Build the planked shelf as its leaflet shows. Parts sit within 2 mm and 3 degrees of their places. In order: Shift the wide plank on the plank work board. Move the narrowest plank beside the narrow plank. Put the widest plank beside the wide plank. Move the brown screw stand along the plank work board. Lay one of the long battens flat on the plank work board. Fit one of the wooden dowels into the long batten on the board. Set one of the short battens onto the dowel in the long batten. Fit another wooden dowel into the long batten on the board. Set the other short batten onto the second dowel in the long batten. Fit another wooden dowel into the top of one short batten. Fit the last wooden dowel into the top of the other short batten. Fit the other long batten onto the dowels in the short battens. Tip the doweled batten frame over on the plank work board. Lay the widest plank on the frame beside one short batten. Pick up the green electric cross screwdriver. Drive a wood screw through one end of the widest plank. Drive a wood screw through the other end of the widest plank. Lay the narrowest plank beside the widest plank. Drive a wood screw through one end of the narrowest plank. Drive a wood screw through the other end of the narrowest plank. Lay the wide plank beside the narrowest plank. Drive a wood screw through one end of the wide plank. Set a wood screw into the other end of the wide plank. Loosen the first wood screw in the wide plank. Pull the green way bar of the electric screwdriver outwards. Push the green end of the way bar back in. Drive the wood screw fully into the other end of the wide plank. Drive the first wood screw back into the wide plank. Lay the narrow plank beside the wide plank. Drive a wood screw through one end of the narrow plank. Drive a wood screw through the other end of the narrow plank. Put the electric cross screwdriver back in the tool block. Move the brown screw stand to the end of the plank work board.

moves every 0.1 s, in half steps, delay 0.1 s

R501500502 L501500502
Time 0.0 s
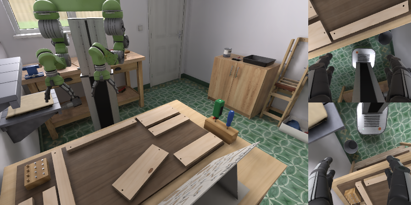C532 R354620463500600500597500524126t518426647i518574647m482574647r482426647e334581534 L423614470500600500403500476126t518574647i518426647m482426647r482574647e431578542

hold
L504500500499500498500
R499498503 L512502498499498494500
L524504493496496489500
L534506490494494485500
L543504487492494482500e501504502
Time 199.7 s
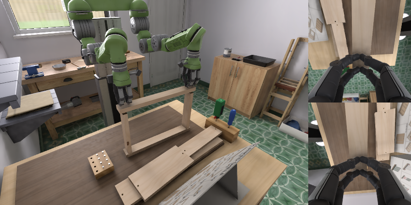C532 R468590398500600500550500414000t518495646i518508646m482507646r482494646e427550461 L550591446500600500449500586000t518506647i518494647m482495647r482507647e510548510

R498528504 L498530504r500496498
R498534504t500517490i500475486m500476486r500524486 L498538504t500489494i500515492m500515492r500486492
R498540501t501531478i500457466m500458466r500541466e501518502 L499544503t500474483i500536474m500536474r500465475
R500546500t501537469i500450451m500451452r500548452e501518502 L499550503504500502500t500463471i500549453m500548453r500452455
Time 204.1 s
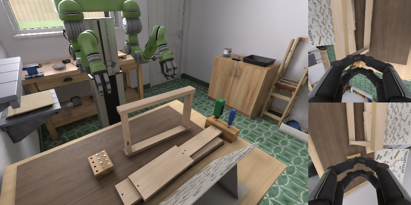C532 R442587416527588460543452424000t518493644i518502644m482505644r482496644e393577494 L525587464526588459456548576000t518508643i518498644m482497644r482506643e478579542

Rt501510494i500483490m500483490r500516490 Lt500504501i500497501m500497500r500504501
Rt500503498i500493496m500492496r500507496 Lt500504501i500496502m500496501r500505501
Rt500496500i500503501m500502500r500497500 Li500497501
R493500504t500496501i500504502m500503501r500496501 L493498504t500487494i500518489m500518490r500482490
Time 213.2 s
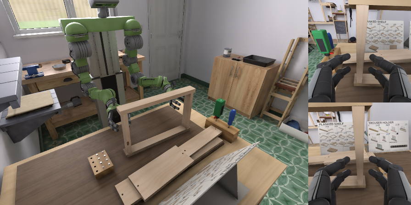C532 R460631408548526416413500450045t518470647i518530646m482530647r482470647e378631516 L545631458549526417414500449045t518531646i518470647m482470647r482530647e464631567

R520510463 L520510463
R519510469 L518508467
R512506477 L512506477
R506500490 L506502490502500499500
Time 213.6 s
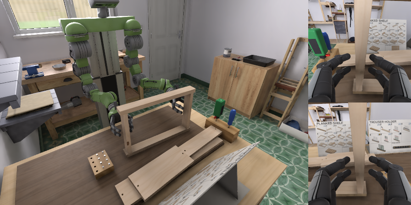C532 R464633401549526417414500449045t518470647i518530646m482530647r482470647e383631510 L549634451549526417414500449045t518531646i518470647m482470647r482530647e469631561

R499498498
hold
hold
Rt500503500i500497500m500497500r500503500 Lt500498501i500503500m500503500r500497500
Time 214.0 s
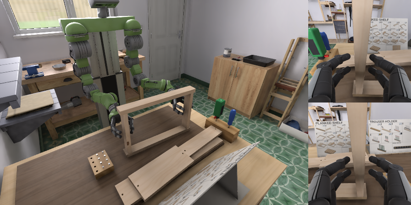C532 R464634400549526417414500449045t518470647i518530646m482530647r482470647e384631509 L550635449549526417414501450045t518531646i518470647m482470647r482530647e470631560

Rt500505500i500495500m500495500r500505500 Lt500496501i500505500m500505500r500495500
Rt500505500m500495500r500505500 Lt500495500i500505500m500505500r500495500
Rt500505500i500495500m500495500r500505500 Lt500494500i500505500m500505500r500495500
Rt500505500i500495500m500495500r500505500 Lt500494500i500505500m500505500r500495500
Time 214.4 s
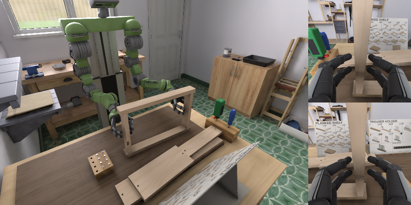C532 R464634399549526417414500449036t518474647i518526646m482526647r482474647e384631509 L550635449549526417414501449037t518527647i518474647m482474647r482526647e470631560

Rt500505500i500495500m500495500r500505500 Lt500495500i500505500m500505500r500495500
Rt500505500i500495500m500495500r500505500 Lt500494500i500505500m500505500r500495500
Rt500505500i500495500m500495500r500505500 Lt500494500i500506500m500505500r500495500
Rt500505500i500495500m500495500r500505500 Lt500494500i500506500m500505500r500495500
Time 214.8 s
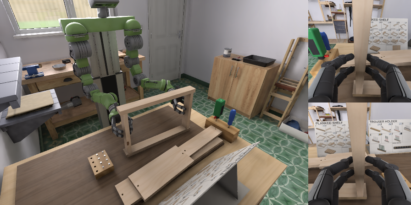C532 R464634400549526417414500449024t518481647i518521646m482521647r482479647e384631509 L550635449549526417414501449024t518520647i518480647m482479647r482521647e470631560

Rt500500499i500495500m500495500r500505500 Lt500500499i500506500m500505500r500495500
Rt500502500i500499500m500499500r500502500 Li500501500m500505500r500501500
Rt500518492i500477489m500476489r500524489 Lt500482493i500524489m500523490r500477490
Rt500534481i500457472m500457471r500544471 Lt500466482i500543471m500541473r500456472
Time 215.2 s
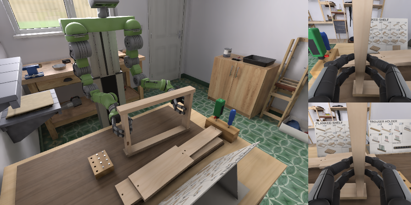C532 R464634400549526417414500449019t518482647i518517647m482517647r482482647e384631509 L550635449549526417414501449019t518519646i518483647m482484647r482519647e470631560

Rt500541470i500447455m500447454r500553454 Lt500457470i500553453m500552454r500445453
Rt500540472i500448457m500448456r500552456 Li500552454m500551455r500447454
Lr500448456
Lt500459472i500552455m500551456
hold
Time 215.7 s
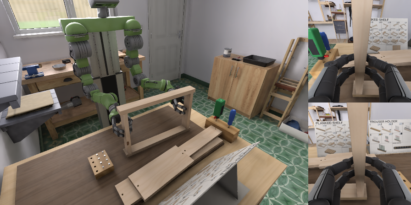C532 R465634399549526417414500449015t518485646i518516645m482516646r482485646e384631509 L550635449549526417414501450014t518515646i518485646m482485646r482516646e470631560

hold
R498498501
hold
R497488502503500501500 L499488503501500502500
R498474504506500503500 L499474505505500504500
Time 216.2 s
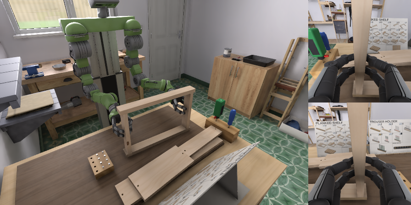C532 R465634400549526417414500449015t518485645i518516645m482516646r482485646e384631509 L550635449549526417414501450014t518515646i518485646m482485646r482516646e470631560

R496464505517500509500 L495466507515500510500
R492468507528500516500 L489472513527498519500
R491476508536498523500 L487482517534498524500e525474467
R490484510540498526500 L488488519538498527500
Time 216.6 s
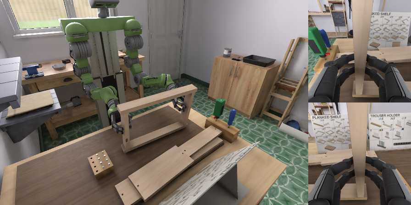C532 R464630400546542422414500449015t518485646i518516645m482516646r482485646e386628506 L548631451546542422414500449014t518515646i518485646m482485646r482516646e472627558

R492490509540498526500 L488494516540498526500
R492498507540498526500 L488502516540498526500
R492504507540498526500 L487508517540498526500
R492508507540498526500e544460440 L487512517538498527500
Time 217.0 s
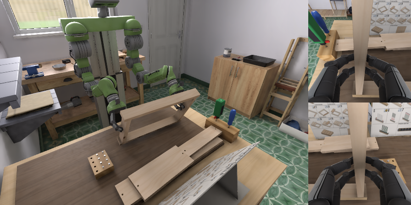C532 R462630402537569438415499447015t518485645i518516645m482516646r482485646e393620497 L546632454537569438415499448014t518515646i518485646m482485646r482516646e478621550

R491516508540498526500 L487516517540498526500
R492520507540498526500 L488522516540498526500
R492530507540500526500 L488528516540498526500
R493532504540500526500 L489532513539496528500
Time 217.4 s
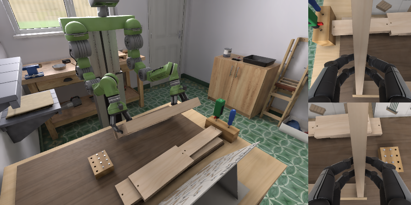C532 R461636404524589461416498445015t518485645i518516645m482516646r482485646e401611486 L543638458524589461416499446014t518515646i518485646m482485646r482516646e484611541

R493538504540498526500 L489536513541498527500
R493542504540498526500 L489540513540498526500
R491550505540498526500 L487546514540498526500
R492552507540498526500 L488550516540496526500e541462442
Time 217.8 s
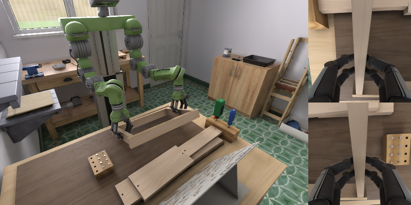C532 R460645405507599488417499444015t518485645i518516645m482516646r482485646e409602475 L541647461507599488417499445014t518515646i518485646m482485646r482516646e491602531

R494554506540498526500 L490550515537498525500
R494554506537498525500 L491550512536498523500
R494548506529500518500 L493542511530498520500
R494540506519500512500 L493536511521498513500
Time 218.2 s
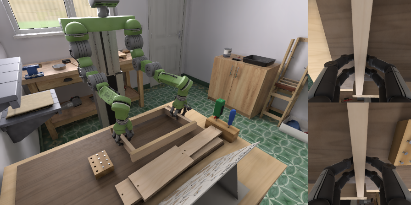C532 R458657407489598515418500442015t518485645i518516645m482516646r482485646e418592462 L539658464489598515418500443014t518515646i518485646m482485646r482516646e498594519

R494528506510500506500 L495526507510498506500
R494518506 L497518506
R495510503 L496508505
R497502502 L498502504
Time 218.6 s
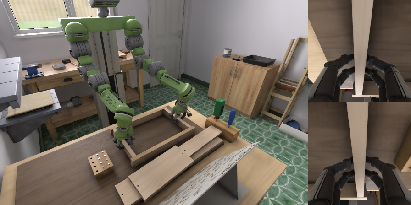C532 R458664408485596522418501442015t518485645i518516645m482516646r482485646e422590456 L538664465484596522418500443014t518515646i518485646m482485646r482516646e502591513

Lt500460473m500551455
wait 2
L499496503500500500500
hold
L498496504
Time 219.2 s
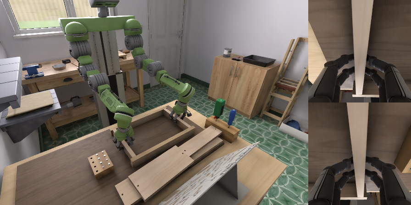C532 R458664408485597522418501442015t518485645i518516645m482516646r482485646e422590456 L538665465485596522418500443014t518515646i518485646m482485646r482516646e502591513

hold
hold
L498494504
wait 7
R498498504t500531482i500457470m500457470r500542471 L498498504t500468482i500544469m500543469r500456470
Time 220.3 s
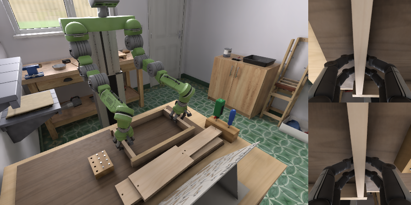C532 R458664407485597522418501442015t518485645i518516645m482516646r482485646e422590456 L538664465485596522418500443014t518515646i518485646m482485646r482516646e502591513

Rt500511495i500483493m500483493r500517493 Lt500488496i500518493m500517493r500483493
Rt500499500i500500501m500500501r500500501 Lt500501500i500500501m500500501r500500501
Rt500499500i500501500m500501500r500499500 Lt500501500i500499500m500499500r500501500
Rt500499500i500501500m500501500r500499500 Lt500501499i500499499m500499499r500501499
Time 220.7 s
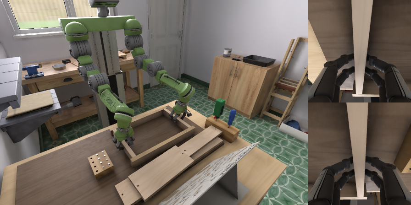C532 R458664407485597521418500443019t518483646i518517646m482517647r482483647e422590456 L538664465485597521418500443019t518518646i518483647m482483647r482518647e502591513

Rt500499499i500501499m500501499r500499499 Lt500501499i500499499m500499499r500501499
Rt500495500i500505500m500505500r500495500 Lt500505500i500494500m500494500r500505500
Rt500490500i500509500m500509500r500490500 Lt500510500i500489500m500489500r500509500
Rt500493501r500492500 Lt500507500i500492500m500492500r500507500
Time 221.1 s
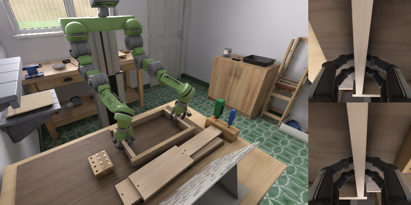C532 R458664407485597522418500443026t518479646i518521646m482521646r482479646e422590456 L538664465485596522418500443026t518521646i518479647m482479646r482521646e502591513

Ri500504500m500504500 Lt500503500r500504500
hold
Lt500500501
hold
hold
Rt500499500
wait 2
L498496504
R499496505 L499496505
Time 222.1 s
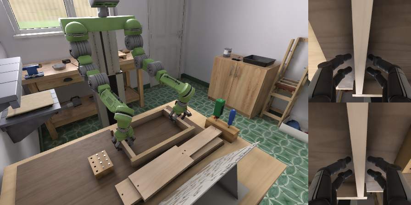C532 R458664408485597522418500443038t518473647i518527646m482527646r482473646e422590456 L538664465485596522418500443038t518527647i518473647m482473646r482527646e502591513

hold
L498498504
hold
hold
R501476497t500499500i500502500m500502500r500498500e505490493
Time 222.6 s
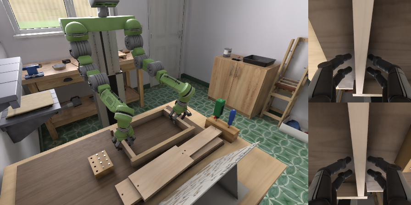C532 R458664408485597522418500443038t518473647i518527646m482527646r482473646e422590456 L538664465485596522418500443038t518527647i518473647m482473646r482527646e502591514

R503454494e507484492
R506442490t500499500e507480489
R503450494e507486489 Le502498496
R502466496
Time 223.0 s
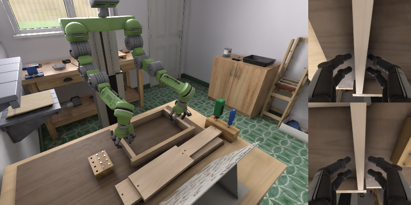C532 R459657406485597522418500443041t518472647i518528646m482528646r482471646e422588456 L538664465485596522418500443038t518527647i518473647m482473646r482527646e502591514

hold
hold
hold
R497498502t500496501i500504501m500504501r500496501
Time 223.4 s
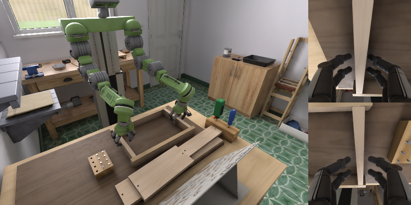C532 R459653406485597522418501443041t518472647i518529646m482529646r482471646e423587455 L538664465485596522418500443038t518527647i518473647m482473646r482527646e502591514

Rt500477502i500523502m500523502r500478502 L498498504
Rt500452496i500549496m500549496r500451496
Rt500443485i500562484m500562484r500438484
Rt500454480i500551480m500551480r500449480
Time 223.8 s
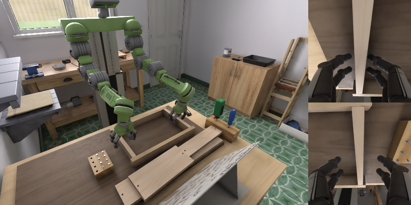C532 R459653405485597522418501443112t518435647i518563647m482563648r482437648e423587455 L538664465485596522418500443038t518527647i518473647m482473646r482527646e502591514

Rt500474484
Ri500511492m500511492r500489492
Rt500491493
Rt500493494
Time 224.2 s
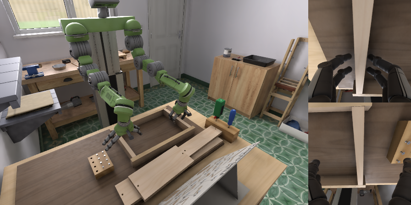C532 R459653405485597522418501443126t518402631i518602629m482602629r482398629e423587455 L538664465485596522418500443038t518527647i518473647m482473646r482527646e502591514

Rt500499498
hold
R498486504t500506505i500493504m500493504r500507504 L498490501t500502500i500498500m500498500r500502500
R498466504t500511509i500487508m500487508r500513508 L502478499e506496494
R498452504t500511509i500488508m500488507r500512508 L505458493i500499500e508486491
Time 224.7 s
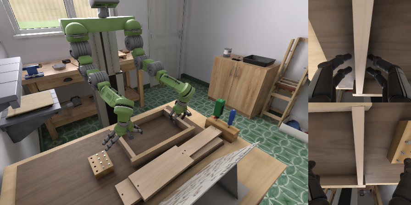C532 R459653405485596522418501443126t518400628i518601630m482601630r482399630e423586455 L538664465485596522418500443039t518527647i518472647m482473646r482527646e502591514

R498450504t500512508i500488507m500489507r500512507 L507442492e513472486
R498462504t500506504i500493505e502478496 L506432490e509462488
R498480504t500504503i500494504m500495504r500506504 L501434497
R498496504t500503502i500496503m500495503 L498442501e504478495
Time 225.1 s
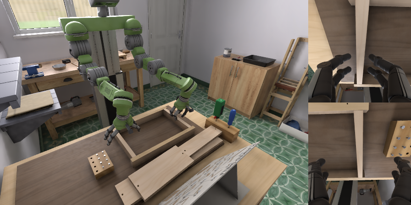C532 R459644405486597521418500443126t518414639i518586639m482586639r482415639e423581455 L540654463485597521418500443041t518529647i518471647m482471646r482528646e503587512

Rt500504503i500496503m500496503r500503503 L498454504e504484495
Ri500493503m500492503r500506502 L498470504
Rt500517507i500472509m500472509r500527509
Rt500502501i500496502m500497502r500504502
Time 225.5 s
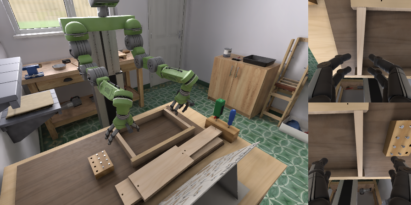C532 R459643405485597522418500443126t518418642i518581643m482581643r482419642e423581455 L540644463485597521418500443042t518529647i518471647m482471646r482528646e503583512

Rt500499500i500506498m500506498r500495499
Rt500492497i500514495m500514495r500487495
hold
hold
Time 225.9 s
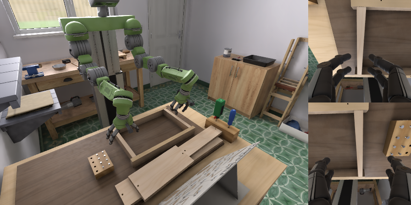C532 R459643405485597522418500443126t518421644i518577644m482577644r482422644e423581455 L540644463485596522418500443042t518529647i518471647m482471646r482528646e503582512

B502499500
B508497500
B517494500
B526491500
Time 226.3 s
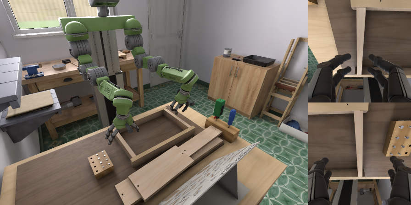C532 R459643405485597522418500443126t518419643i518580643m482581643r482419642e423581454 L540644462485597521418500443042t518529647i518471647m482471646r482528646e504582511

B533489500
B540486500
B545485499
R497498502 B548483499
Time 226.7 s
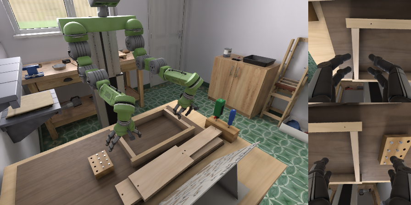C532 R463643392485597522418500443126t518419643i518580643m482581643r482419642e427581441 L544644449485596522418500443042t518529647i518471647m482471646r482528646e508582498

B550483499
B550482500
B549483500
B547484500
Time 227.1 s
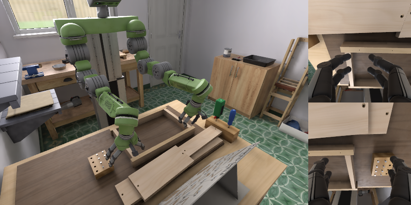C532 R469643371485597522418500443126t518419643i518580643m482581643r482419642e432581420 L549644428485596522418500443042t518529647i518471647m482471646r482528646e513582478

B543486500
B537487500
B529490500
B521493500
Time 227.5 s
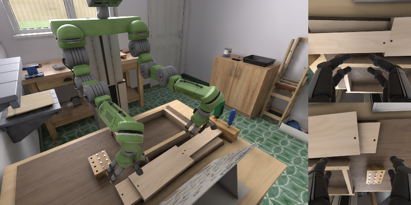C532 R474644352485596522418501443126t518419643i518580643m482581643r482419642e438581403 L555644409485596522418500443042t518529647i518471647m482471646r482528646e518582460

B513496499
hold
hold
hold
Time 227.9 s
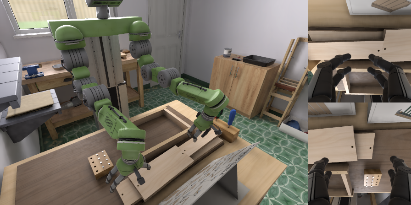C532 R476643346485596522418501443126t518419643i518580643m482581643r482419642e439581396 L556644403485596522418500443042t518529647i518471647m482471646r482528646e520582453

hold
hold
hold
L498498501
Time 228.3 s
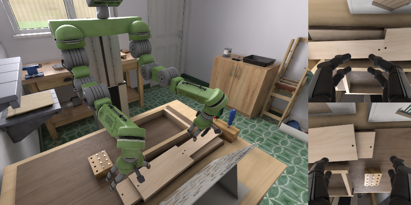C532 R476643347485597522418500443126t518419643i518580643m482581643r482419642e439581396 L556644404485596522418500443042t518529647i518471647m482471646r482528646e520582453

hold
hold
hold
R511502512500490496500
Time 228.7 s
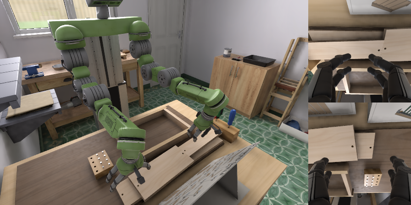C532 R476643347485597522418501443126t518419643i518580643m482581643r482419642e439581396 L556644404485596522418500443042t518529647i518471647m482471646r482528646e520582453

R525508520501478493500
R536512528500462488500
R541514532499452487500
R541512532498444485500
